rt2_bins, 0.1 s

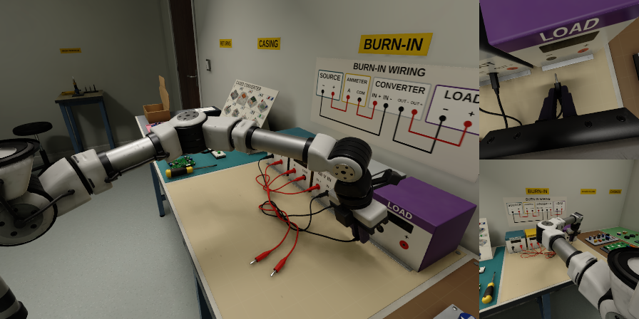R 801 -380 55, 34 -11 -93, -27 -96 1, 11. Base. Camera 307 -539 466, 58 69 -43, 76 -65 -2

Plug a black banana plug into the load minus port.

0 129 128 128 128 128 128 254 128 128 128
